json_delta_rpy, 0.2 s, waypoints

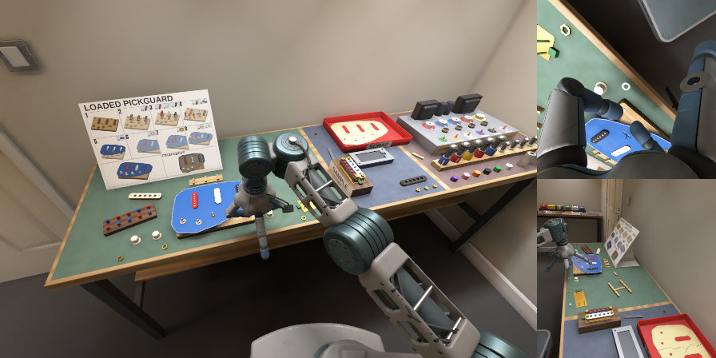R 447 178 54, 16 3 -99, -19 98 -1, 20, tips 0 -20 127, 124 0 138, 0 20 127, -124 0 138. Base. Head -3 44. Camera 21 159 618, 72 -3 -69, -5 -100 0

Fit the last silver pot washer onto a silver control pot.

{"arm": {"position": {"x": -0.8, "y": -17.2, "z": -30.1}, "rotation": {"roll": 0.0, "pitch": 0.0, "yaw": -8.0}, "thumb": {"thumb_x": 0.0, "thumb_y": 0.7, "thumb_z": 0.1}, "index": {"index_x": -0.7, "index_y": 0.0, "index_z": 0.6}, "middle": {"middle_x": 0.0, "middle_y": 0.1, "middle_z": -0.1}, "ring": {"ring_x": 0.0, "ring_y": 0.0, "ring_z": -0.1}}, "head": {"pan": 0.1, "tilt": 0.0}}
